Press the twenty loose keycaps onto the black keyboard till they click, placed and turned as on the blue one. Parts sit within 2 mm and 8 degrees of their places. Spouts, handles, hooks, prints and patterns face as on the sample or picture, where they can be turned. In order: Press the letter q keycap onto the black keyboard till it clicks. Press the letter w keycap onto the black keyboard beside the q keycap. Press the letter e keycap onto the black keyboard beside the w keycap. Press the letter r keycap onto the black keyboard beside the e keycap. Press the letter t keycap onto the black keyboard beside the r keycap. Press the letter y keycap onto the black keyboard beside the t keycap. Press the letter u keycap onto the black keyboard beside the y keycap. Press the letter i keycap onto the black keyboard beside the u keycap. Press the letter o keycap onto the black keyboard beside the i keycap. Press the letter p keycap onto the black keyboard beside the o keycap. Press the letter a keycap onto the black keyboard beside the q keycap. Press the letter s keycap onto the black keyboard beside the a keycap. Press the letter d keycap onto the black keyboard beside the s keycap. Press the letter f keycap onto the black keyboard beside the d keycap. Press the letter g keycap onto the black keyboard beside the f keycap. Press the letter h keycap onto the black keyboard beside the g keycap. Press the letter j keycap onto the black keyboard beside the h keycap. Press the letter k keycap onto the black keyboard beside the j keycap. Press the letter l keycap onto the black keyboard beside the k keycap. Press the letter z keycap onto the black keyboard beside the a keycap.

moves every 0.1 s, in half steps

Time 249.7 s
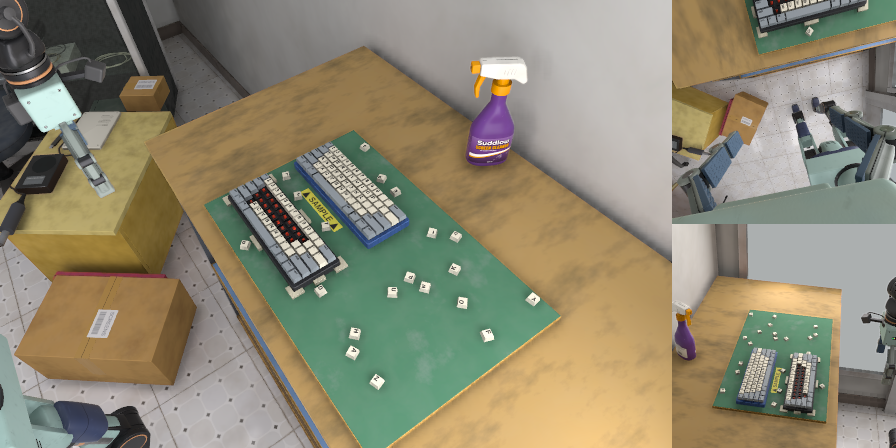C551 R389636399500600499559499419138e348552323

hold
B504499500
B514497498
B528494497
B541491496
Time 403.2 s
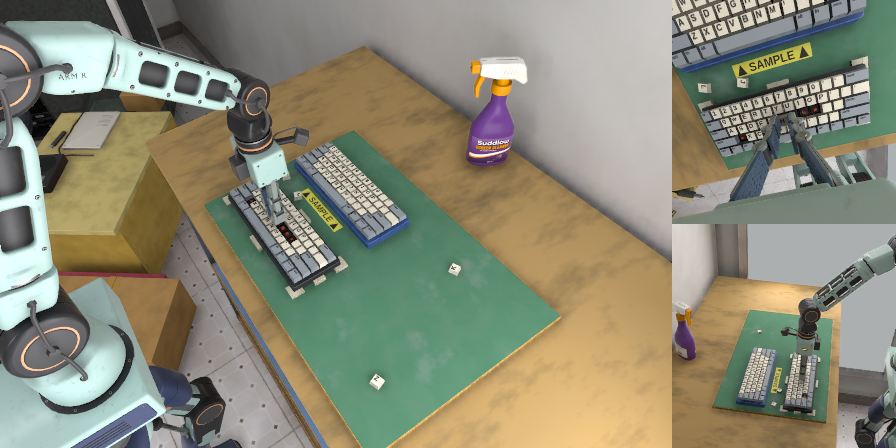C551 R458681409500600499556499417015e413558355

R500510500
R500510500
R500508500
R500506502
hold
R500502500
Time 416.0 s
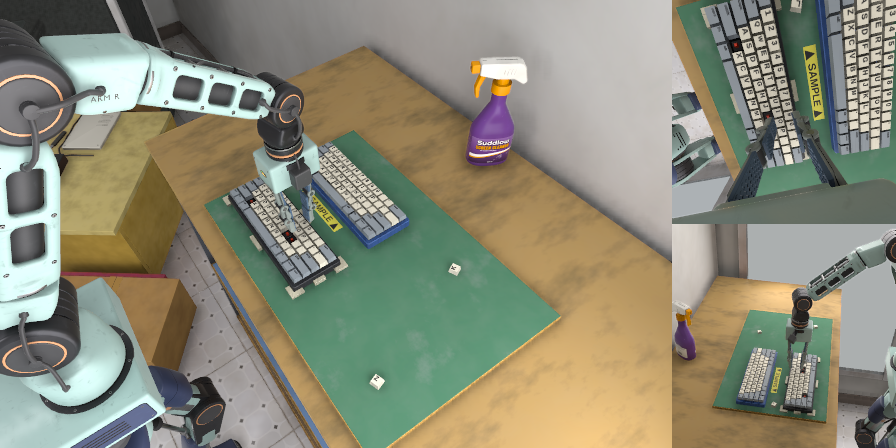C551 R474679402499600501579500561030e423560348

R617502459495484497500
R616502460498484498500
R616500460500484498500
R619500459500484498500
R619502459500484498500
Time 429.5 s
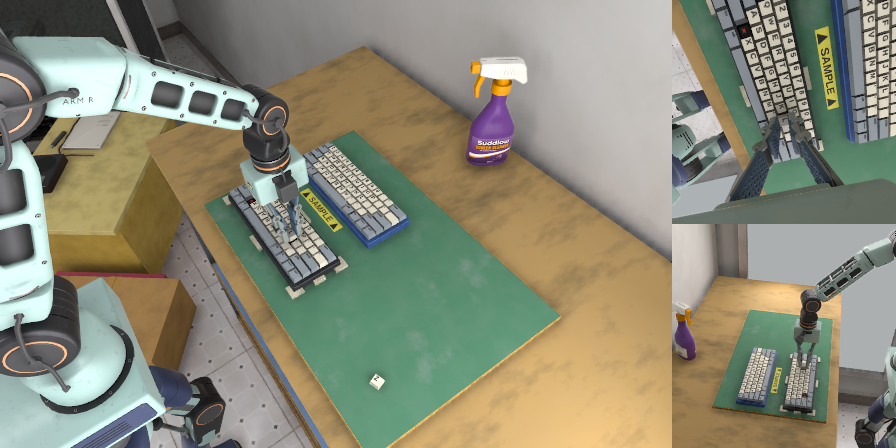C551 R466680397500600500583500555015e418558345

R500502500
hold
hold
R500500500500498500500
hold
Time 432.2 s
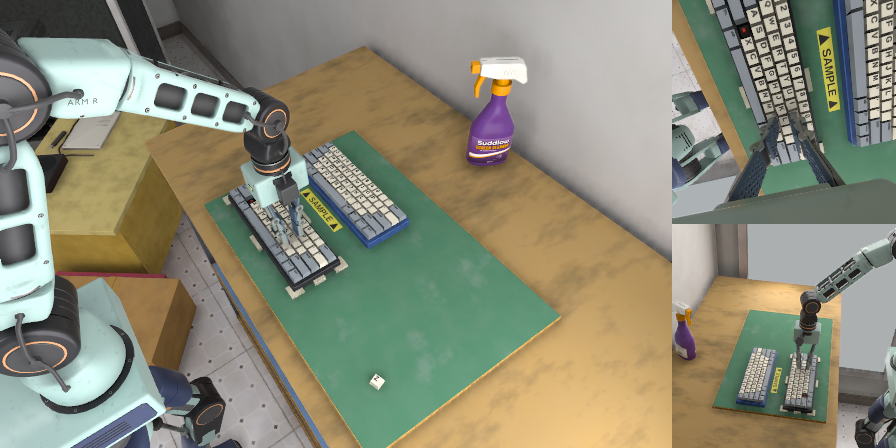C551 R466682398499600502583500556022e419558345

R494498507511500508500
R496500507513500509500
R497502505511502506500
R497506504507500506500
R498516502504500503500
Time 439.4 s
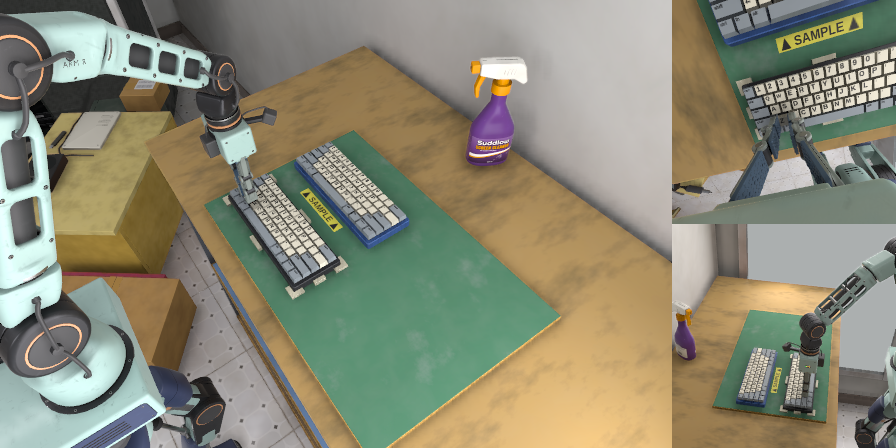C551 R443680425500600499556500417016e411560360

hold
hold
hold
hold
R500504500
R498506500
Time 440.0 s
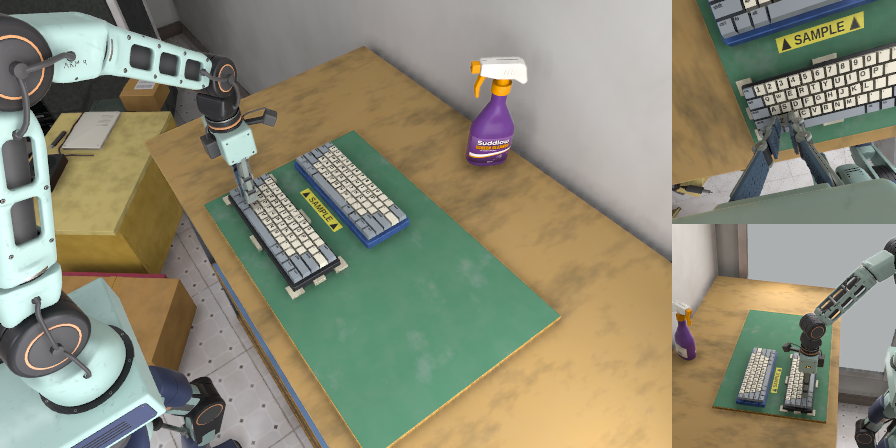C551 R443681424500600500556500417016e412560360

R498508500
R500508500
R500508500
R500506500
R500504500
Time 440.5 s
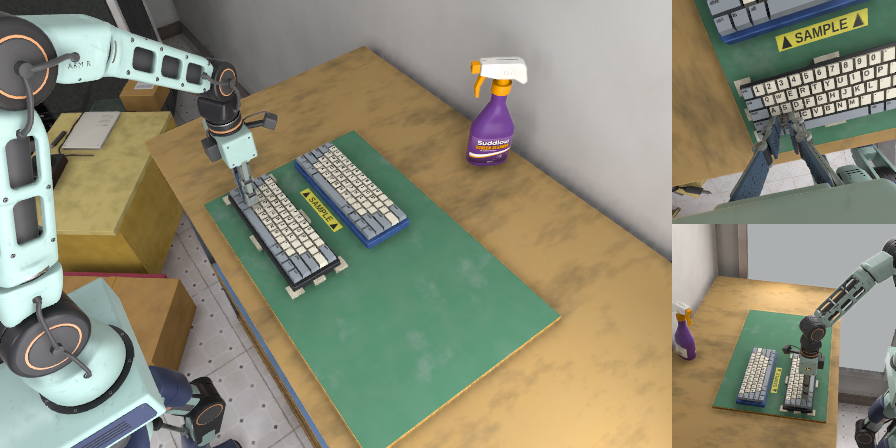C551 R442683425500600500556500417016e412560361

hold
hold
R500502500500500500506
R500500500
hold
R500500498
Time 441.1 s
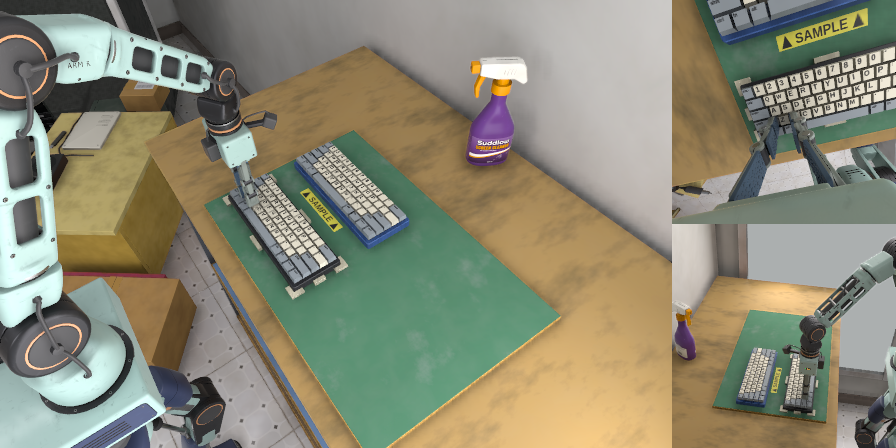C551 R442683425500600500556500417022e412560361

R500496498
R500494500
hold
hold
hold
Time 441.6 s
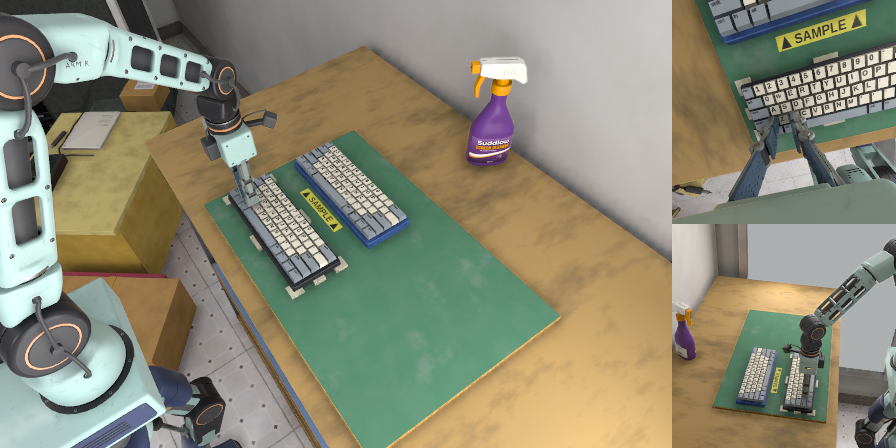C551 R442682424500600500556500417022e412560360

R505498503503500495478
R509496506506500489500
R509498506509500487500
R507500506509500487500
R505502503506500491500
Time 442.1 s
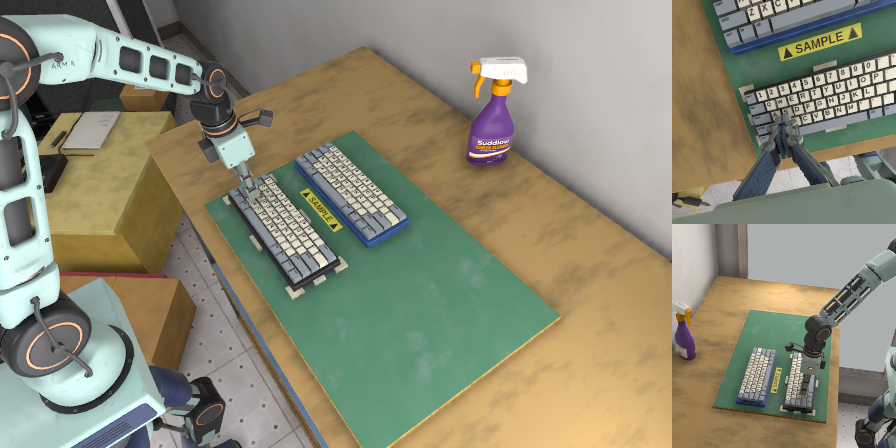C551 R444682425507600505556500417000e409558358

R504504503506500493500
R502518500
R500528498
R497530495
R497538493
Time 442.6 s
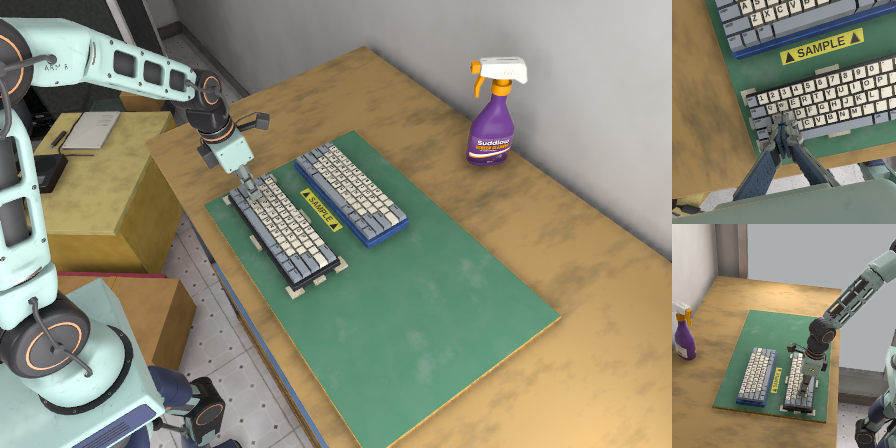C551 R445683426512599509556501417000e408558358

R497540493
R497538493
R499520496
R500504498
R500500498
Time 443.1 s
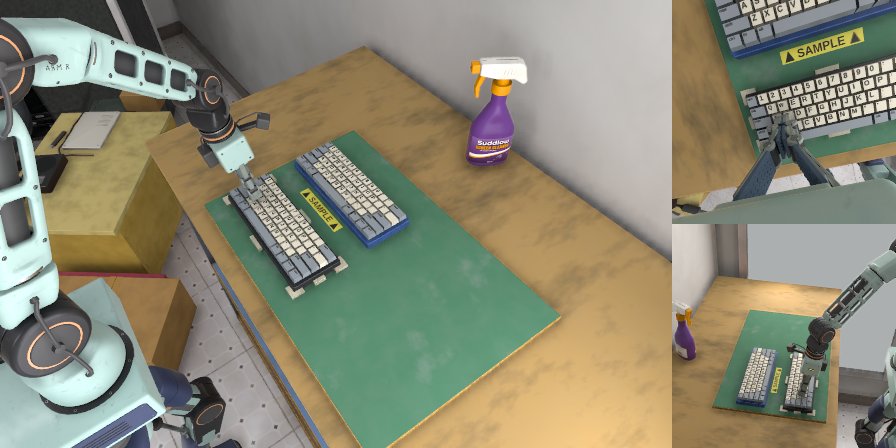C551 R445683426511599508556500417000e408558358

hold
hold
R500502500
R500500500498500500540
R500492500497500504540
R498480498496500507540
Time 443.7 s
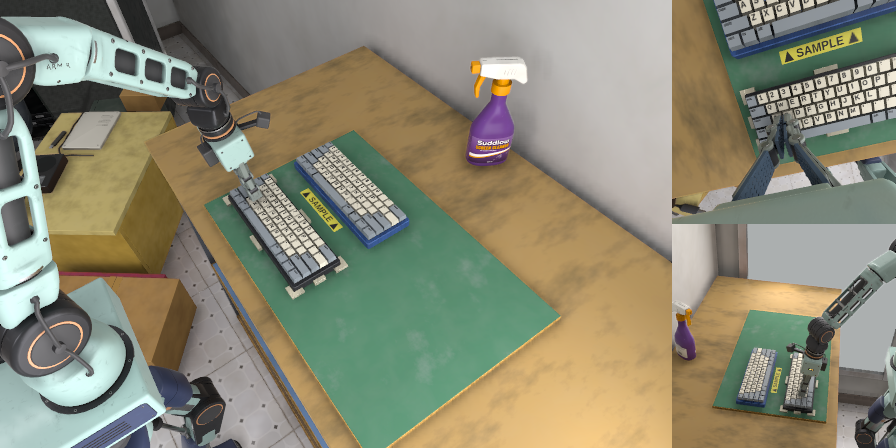C551 R445682426511599507556500417007e408558358

R492462488494500511540
R482448476491500513540
R473440462492500511527
R466438448494500509500
R461438439
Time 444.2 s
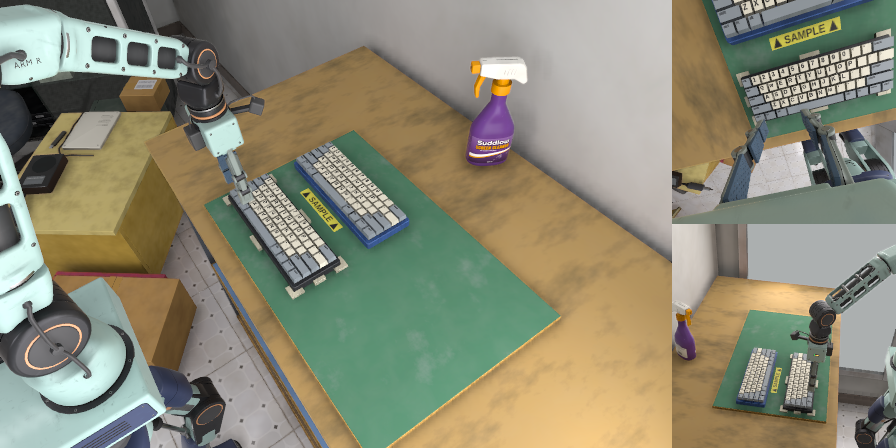C551 R439668418501600501556500417060e403555349

R463444441
R471458453498500502500
R482474470
R493490486
R497498495
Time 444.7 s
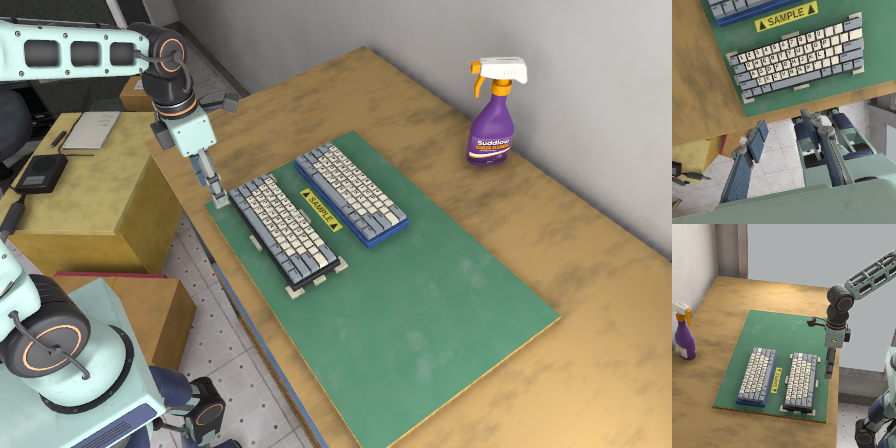C551 R433658407500600500556500417060e393552337

hold
hold
hold
hold
hold
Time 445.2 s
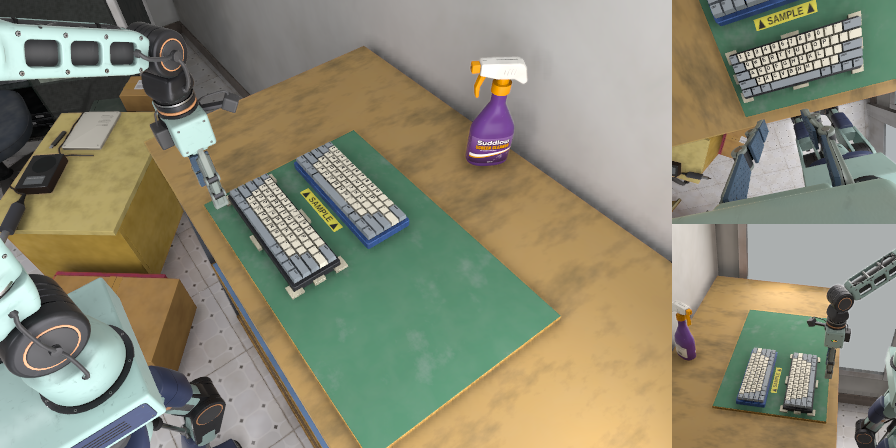C551 R433658407500600500556500417060e393552337

hold
hold
hold
hold
hold
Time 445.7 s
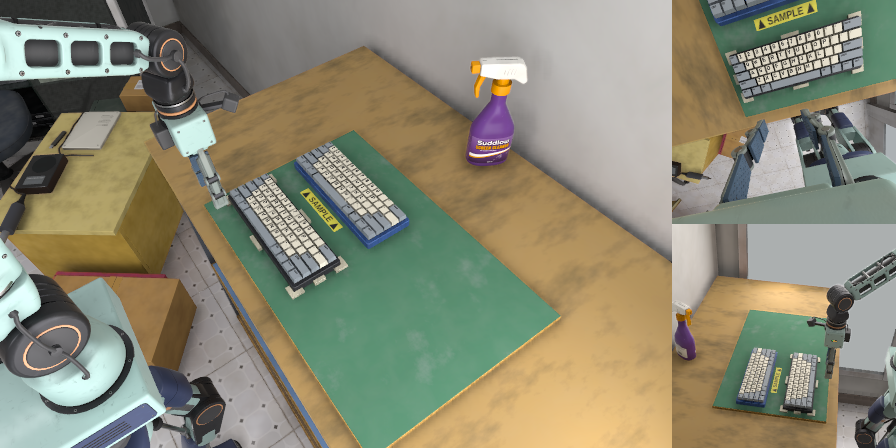C551 R433658407500600500556500417060e393552337

done
